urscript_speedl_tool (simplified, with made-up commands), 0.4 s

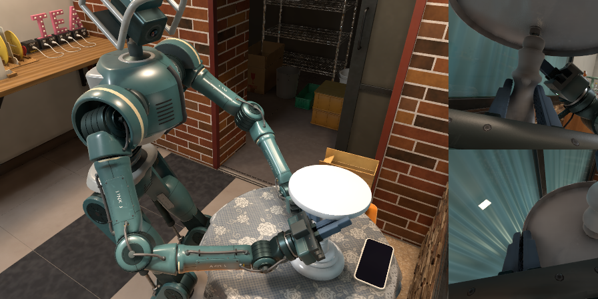R 263 570 591, 85 -53 4, -8 -6 99, 3. L 249 644 684, 23 -36 -90, -97 0 -24, 33. Base. Camera 1562, -1 54 84, 100 1 0

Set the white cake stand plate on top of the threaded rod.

right: speedl(in_tool([-0.008, -0.002, -0.003, 0.03, 0.00, -0.02]), a=5)
right: rq_move(255)
left: speedl(in_tool([0.000, 0.000, 0.000, 0.00, 0.00, 0.00]), a=5)
left: rq_move(200)
set_base([0.000, 0.000, 0.000])
